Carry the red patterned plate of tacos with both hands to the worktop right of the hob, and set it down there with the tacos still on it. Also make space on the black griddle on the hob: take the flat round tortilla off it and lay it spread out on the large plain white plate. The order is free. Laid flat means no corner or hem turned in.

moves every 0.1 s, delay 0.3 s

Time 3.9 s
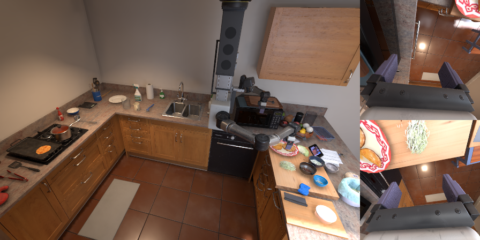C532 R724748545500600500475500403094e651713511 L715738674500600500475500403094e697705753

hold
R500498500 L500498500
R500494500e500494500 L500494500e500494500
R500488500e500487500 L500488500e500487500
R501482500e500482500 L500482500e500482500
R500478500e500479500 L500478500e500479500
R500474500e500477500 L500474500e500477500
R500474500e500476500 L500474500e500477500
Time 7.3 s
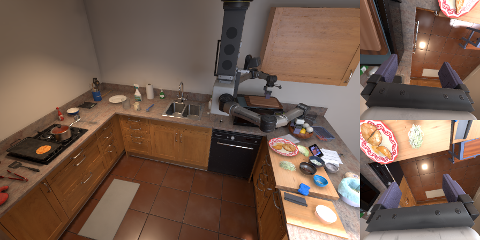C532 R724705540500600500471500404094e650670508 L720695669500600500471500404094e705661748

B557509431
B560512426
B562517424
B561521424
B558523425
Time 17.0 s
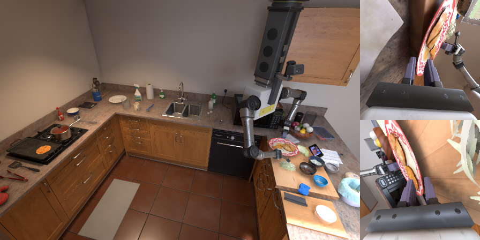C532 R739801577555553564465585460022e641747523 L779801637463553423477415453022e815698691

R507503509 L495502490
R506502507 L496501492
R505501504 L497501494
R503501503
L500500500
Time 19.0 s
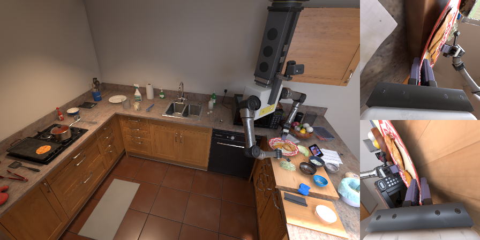C532 R744804582556552564465585461008e646750528 L776804631463552423478414453007e814704689

R501480500 L500480497
R500476499498500500500 L499476495502502499500
R497475495498502500500 L499476489501503499500
R494476491498503500500 L498477482501505499500
R490478486498505500500 L497479475501507499500
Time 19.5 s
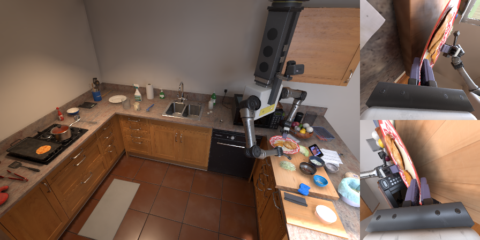C532 R744796582556552564465585462008e646748524 L776796631463552423478414453007e815699691

R488480482498507500500 L497480469501508499500
R486483479499509500500 L496483463501510499500
R484484476499510500500 L496484459501511499500
R484484476498510501500 L495484457501511499500
R484484476498510501500 L495484457500510499500
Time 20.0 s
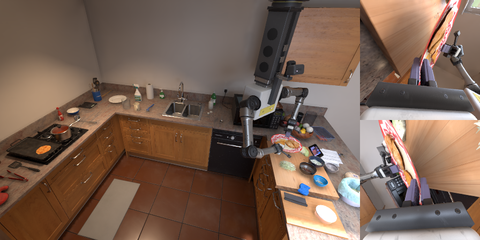C532 R738785575563552557461585465008e636743519 L775785619454552428473415456007e816691691

R485484477498509501500 L495484457500510499500
R485485477499509501500 L494485457501510498500e515497456
R486485477499509501500 L494485456500510498500
R486485478499509501500 L494485457500510498500
R487486480499509501500 L494486459500510498500
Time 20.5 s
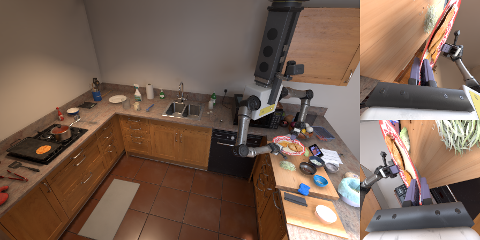C532 R728777561573552543455585474008e619740518 L774777597440552439465414462007e822693679

R488486481499508501500 L494487461500509498500
R490488484499506501500 L494489467501508498500
R493490488499505502500 L495491473501506498500
R496493492499503502500 L497494481500504498500
R498495496499501501500 L497496488500503498500
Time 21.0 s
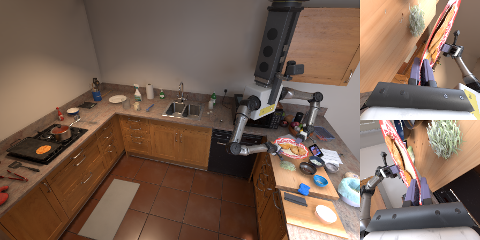C532 R720770549581552529451586483008e604737521 L771769576430551451458414470007e828689655

R500497498499500501500 L498498493
hold
R502499501
hold
L498499498 B499499500
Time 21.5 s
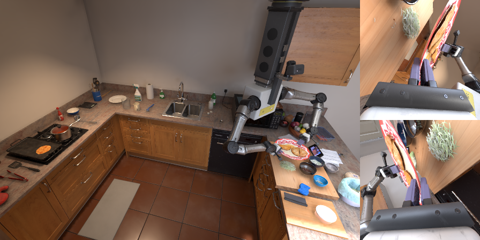C532 R718767545582552524450585486008e600735522 L771767570427551455457414472007e829687645

B495495500
B487488500
B477479500
B468471500
B461465500
B457461500
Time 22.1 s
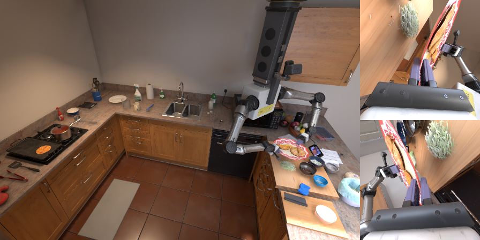C532 R713767546582552524450586486008e596735523 L766767571427552455456414472007e825687645

B454459500
B454458499
B456459499
B459463500
B464468500
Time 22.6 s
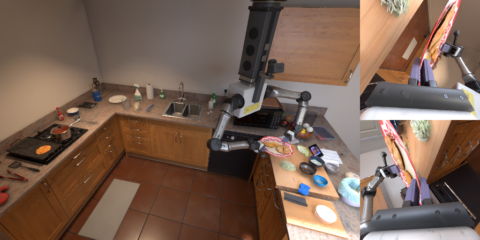C532 R683767554582552524450586486008e568735530 L736767579427552455456414472007e798687652

B472474500
B481482500
B490491500
hold
B499500502
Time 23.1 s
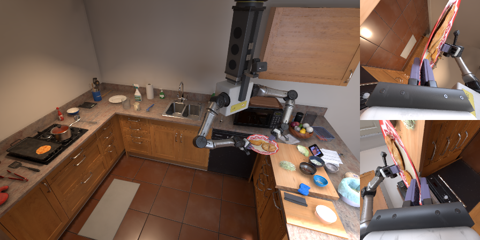C532 R657767561582552524450586486008e540735537 L709767585427552456456414472007e770687659

B497498505
B495495507
B494494509
B492493511
B490491514
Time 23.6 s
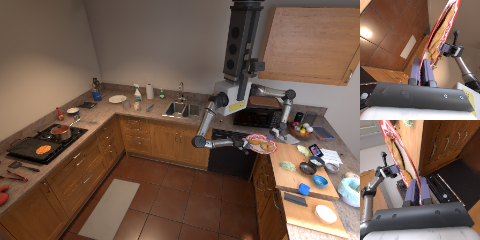C532 R655767562582552524450586486008e537735538 L708767587427552455457414472007e766687661

B488490516
L498500498 B486489519
B485487521
B483486523
B480485524
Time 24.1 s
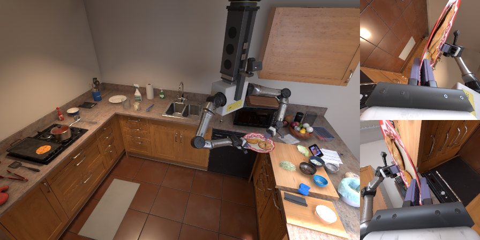C532 R652767566581552529451586483008e536735536 L704767593430552451458414470007e758687670

B478484527
B475483529
B473482531
B470480533
B467480534
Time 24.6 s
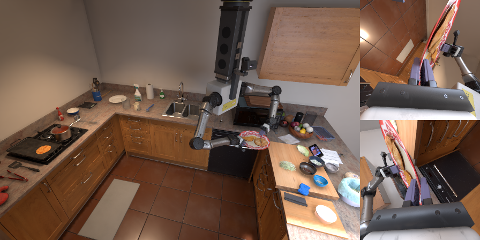C532 R646767573577552536453586479008e533735532 L695767605435551445461414466007e743687686

B464480536
B462479538
B459479539
B455479541
B451479543
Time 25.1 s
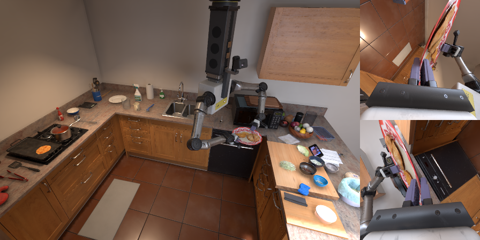C532 R635767586572552546456586473008e529735530 L678767624442552437466414461007e716687709

B448480544
B446481545
B443482546
B440483547
B437485548
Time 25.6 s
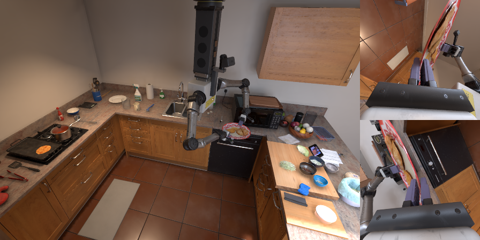C532 R617767603564552557461585466008e521735530 L653767647454551428473414456007e678687737

B434487550
B432489550
B430491550
B428494551
B427497552
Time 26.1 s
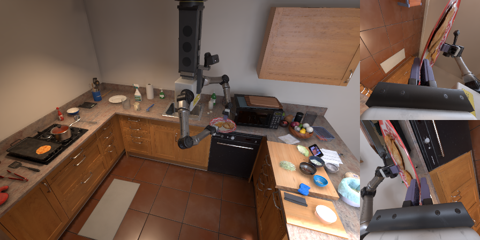C532 R591767625552552568468585459008e511735535 L619767676468551421481414452007e627687767

B426500553
B425503553
B425505552
B425509552
B426512552
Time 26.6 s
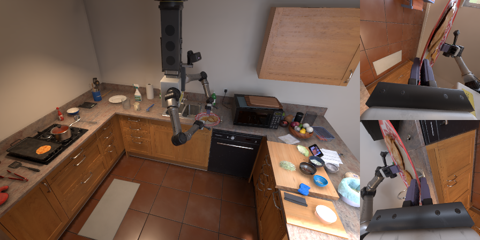C532 R558767650537552577477585453008e498735546 L575767706484551416491414449007e565687796

B426514553
B428518553
B430521552
B431523551
B434525550
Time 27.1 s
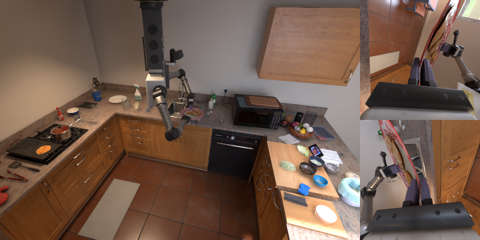C532 R521767677521552583486585450008e483735562 L527767735501551414502414449007e498687821

B436527550
B439528550
B443530549
B446531547
B448532546
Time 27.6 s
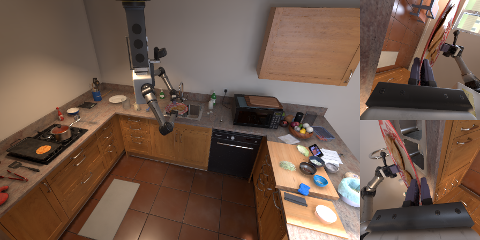C532 R483767704504552585497585448008e467735583 L477767762518551416511414450007e432687840

B451532545
B455532544
B459533543
B462532541
B465531540
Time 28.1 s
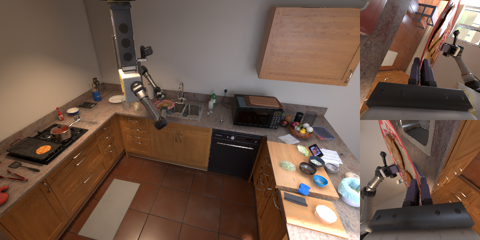C532 R447767727489552585506585448008e453735605 L431767783533551421520414453007e371687851

B468531538
B470529536
B473528535
B477527533
B479526531
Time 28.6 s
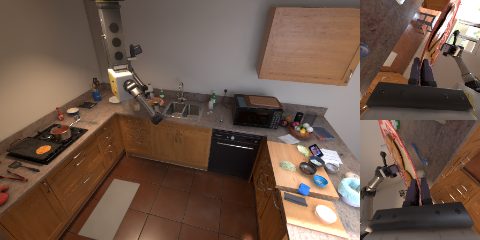C532 R416767747476552582514585450008e441735626 L392767799545551427527414456007e322687857

B481524529
B483522527
B485520525
B487518523
B489517521
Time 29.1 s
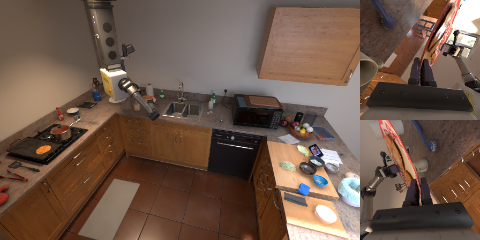C532 R393767760466552578520585452008e432735644 L363767809553551433532414460007e285687858

B490515519
B492513517
B494512514
B494509512
B495507510
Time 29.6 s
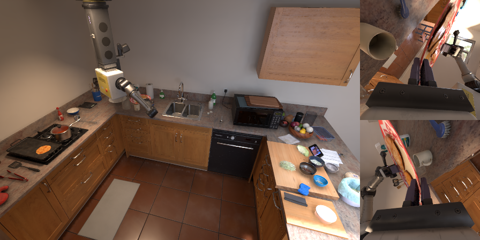C532 R378767768460552575524585454008e426735657 L344767815559551437536414463007e261687857

B497506507
B498504504
B499502502
B498504501
B493512500
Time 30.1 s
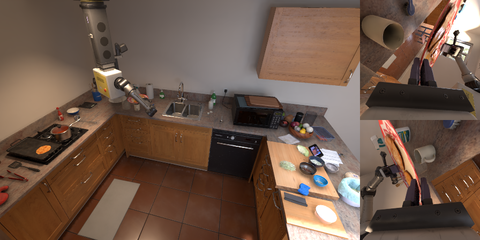C532 R371767773457552574525585455008e423735663 L335767818561551440537414464007e249687856

B487525500
B481537500
B475546500
B472550500
B472552500
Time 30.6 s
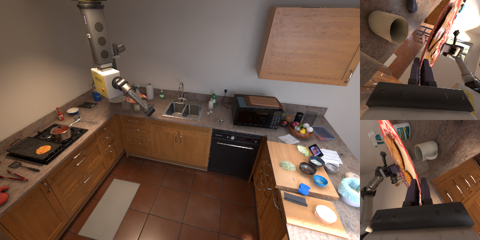C532 R363767775457552574526585455008e417735665 L327767820561551440537414465007e243687858

B474549500
B477542499
B483532499
B489521500
hold
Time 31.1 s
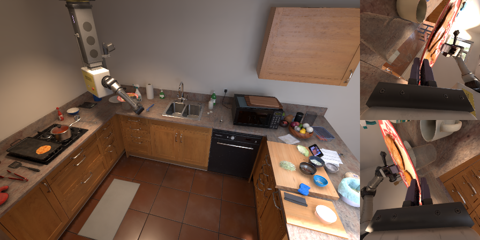C532 R333767782457552574525586455008e387735673 L297767828561551440537414464007e213687865

hold
hold
hold
hold
hold
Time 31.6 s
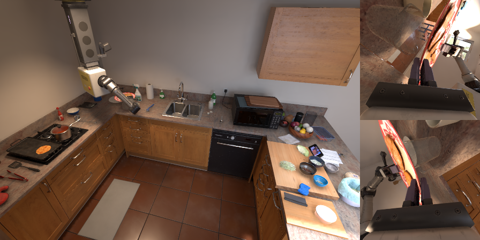C532 R325767784457552574526585455008e376735675 L289767830561551440537414464007e202687868

hold
R496501500500499500500 L495501498500499500500
R492502499500498500500 L489502496500498500500
R484503497499497499500 L480503493501497501500
R479503496499496498500 L473504491502496501500
R473505495499495498500 L465506487502494501500
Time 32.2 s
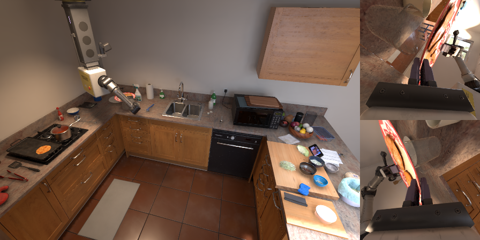C532 R325768784456551574525586455008e376735675 L288767829562550439537414465006e201688868

R471505494499494499500 L461507486501494501500
R470505495499494499500 L461506486501494502500
R470506495499494498500 L461507486502494502500
R469506494499494498500 L461507485502494502500
R469507494499494498500 L461508484502493502500
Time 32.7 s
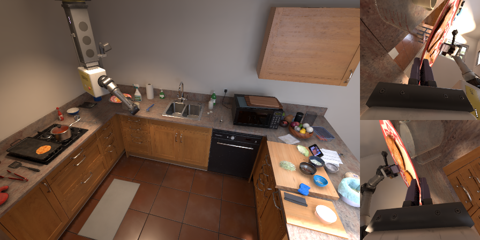C532 R312770781450550570528586458008e373740677 L272770823567549445539413469006e185689862

R470506494499494498500 L461507485502493502500
R470506495499494498500 L461507485501493502500
R470508495499494498500 L463510486501494502500
R472510495499494498500 L465512486502494502500
R474513495499494498500 L467514487502494502500
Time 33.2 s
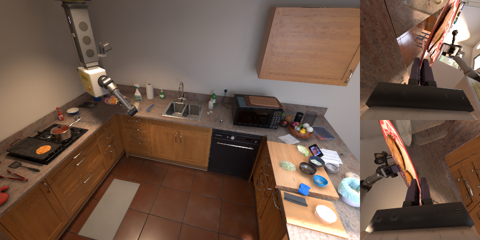C532 R296774778442550564533586462008e366746680 L251773815573550453542413474006e165688850

R475516496499495498500 L468516488501495502500
R475517496499495498500 L470518489501495503500
R476517496499495498500 L470518488501495503500
R477517496500495498500 L471518488501495502500
R476518497500495498500 L471518488501495502500
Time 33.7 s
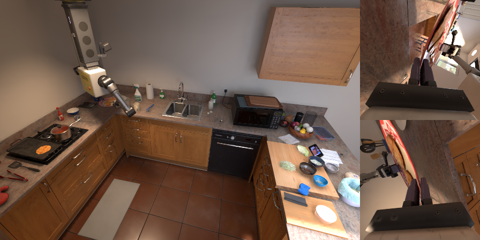C532 R280780775435551557537586466008e359752684 L232780807578549462545413479006e158687844

R476518496499495498500 L471518489501496503500
R477518497499495498500 L472519489501496503500
R480520497500496498500 L476521490501496503500
R485521498500496497500 L482522492
R492523499 L489524496501499502500
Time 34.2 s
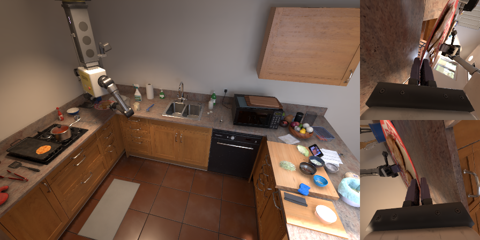C532 R267790773430550551540586469008e353757689 L216790800582549470547413484006e158693843

R497526499 L495526498
R500526500 L499526499501500503500e511522500
R501524500 L500524500
R501520501 L500521502
R500517500 L499517500
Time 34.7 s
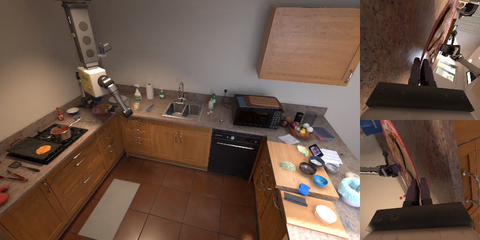C532 R259803772428550547541587472008e348759694 L207802797583549474547413486006e161705841

R500513500 L499513500
R501510501 L500510501
R500508500 L500507501
R500506500499499498510 L499505500501500502510
R500504500499499498508 L499503500
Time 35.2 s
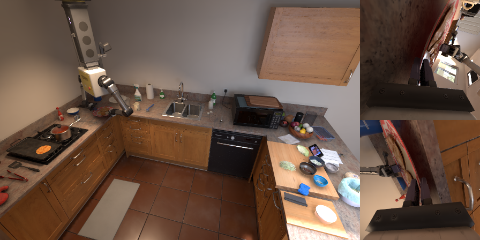C532 R259813772427550547541587472008e348759699 L207813796583550474548413486006e166714840

hold
hold
hold
hold
R500504500
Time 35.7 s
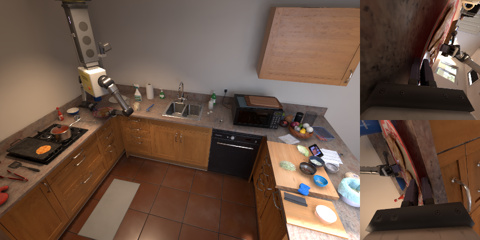C532 R259814772427550547542587473016e349759700 L207815796583549474547413486009e166716839

hold
hold
R503503499499500499500 L496502502500501502500
R505500497 L493500503500501503500
R511496493498500498500 L487495505501500504500
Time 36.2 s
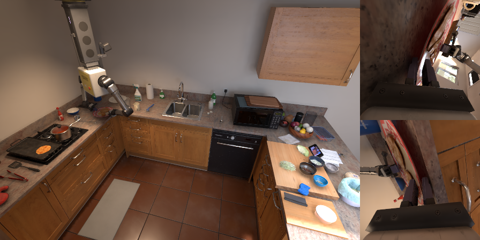C532 R259814772428551547543586472014e348759699 L207814796583550474548413485014e166716839

R513490491498500498503 L483490506501500504503
R511481492499499499500 L486481504
R510473494500499499506 L490473504501500501505
R507464496 L493464503501500501500
R503459497500500500503 L495458501500500500504
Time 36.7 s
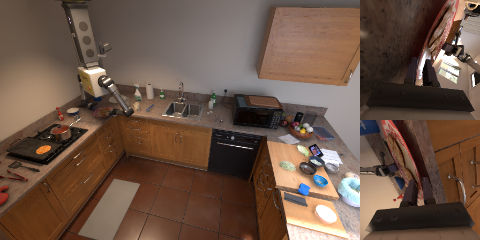C532 R264811769429554546545584471016e351758696 L202811798580554474551416484016e164712840

R503457499 L496455501
R504459500 L497455501500500500505
R506464503e510494503 L498454501
R509470508500500501504 L499452502500500499506
R512476512 L500450502
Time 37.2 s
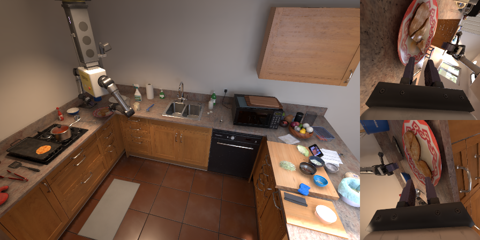C532 R267790768429554545546584471025e355755688 L199789799580555474552416484029e156691841

R514482513 L500451501499500500506e490446483
R514484513 L500453501
R513486513 L500457501
R509490510 L500468501
R506493506 L500480501
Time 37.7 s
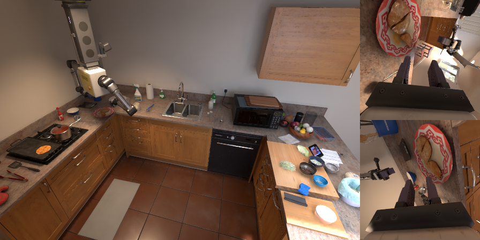C532 R273776773429554545545584471029e361751692 L198763800579555475553417484042e149663835

L500491500
hold
R500500500
hold
hold
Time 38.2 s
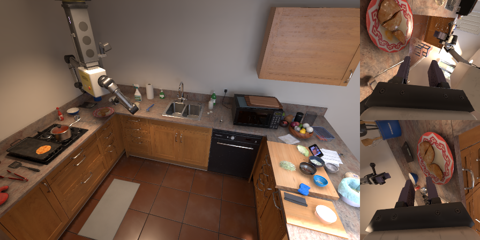C532 R277772776429554545545584471029e365749696 L198750800580555474552416484042e150646830

hold
B500499501
B501498506
B502498512
B502497518
B502495524
B503493530
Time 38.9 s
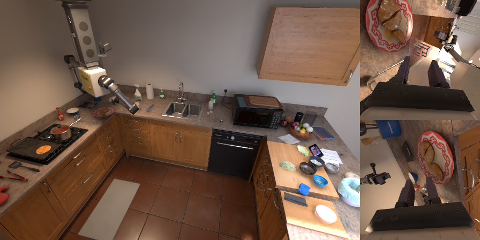C532 R277772777428554544545584471029e366749696 L198751799580555475552416485042e150646829

B504492535
R500500500 B504491541
B504489547
B505487552
B505485556
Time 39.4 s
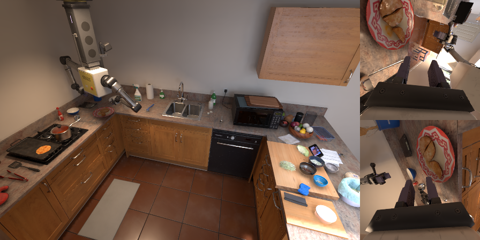C532 R275772777424554536548584476029e372749706 L194750791582555484554416491042e144646817

B505483560
B505482565
B504480569
B502478572
B501476574
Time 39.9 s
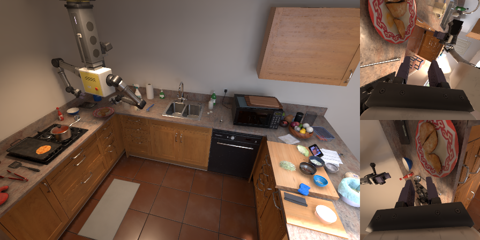C532 R273772777418554519552584487029e382749727 L191750773584555502555416502042e136646789

B501474577
B500473580
B497473582
B495472583
B494472583
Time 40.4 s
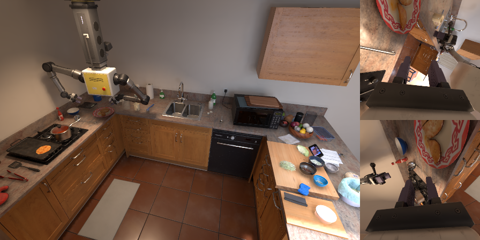C532 R272772772416554495554584503029e390749755 L194750745580555526552416518042e137646746

B492472584
B490473584
B488474583
B487475582
B486476581
